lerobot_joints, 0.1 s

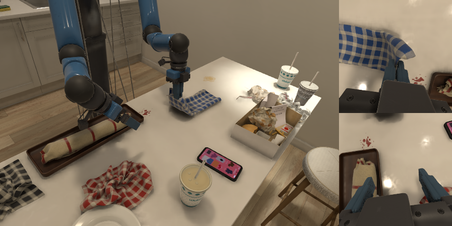R joints 24 26 80 40 -113 -101, 563 -286 1042, 7 62 -78, 100 -1 9, 94. L joints -25 26 85 -2 -102 19, 569 -8 1024, 16 -4 -99, -11 -99 2, 7. Torso joints 809. Base. Camera 1043 -650 1560, -49 61 -63, 73 67 9
{"right_j1.pos": 24.1, "right_j2.pos": 26.5, "right_j3.pos": 79.6, "right_j4.pos": 40.4, "right_j5.pos": -113.2, "right_j6.pos": -101.2, "right_grip.pos": 100, "left_j1.pos": -25.4, "left_j2.pos": 26.1, "left_j3.pos": 85.2, "left_j4.pos": -1.9, "left_j5.pos": -102.1, "left_j6.pos": 18.7, "left_grip.pos": 7, "t1.pos": 808.8, "forward.pos": 0.0, "left.pos": 0.0, "turn_left.pos": 0.0}

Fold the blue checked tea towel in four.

{"right_j1.pos": 24.1, "right_j2.pos": 26.5, "right_j3.pos": 79.5, "right_j4.pos": 40.3, "right_j5.pos": -113.2, "right_j6.pos": -101.3, "right_grip.pos": 100, "left_j1.pos": -25.2, "left_j2.pos": 26.1, "left_j3.pos": 85.3, "left_j4.pos": -1.9, "left_j5.pos": -102.2, "left_j6.pos": 18.5, "left_grip.pos": 5, "t1.pos": 808.8, "forward.pos": 0.0, "left.pos": 0.2, "turn_left.pos": 0.0}
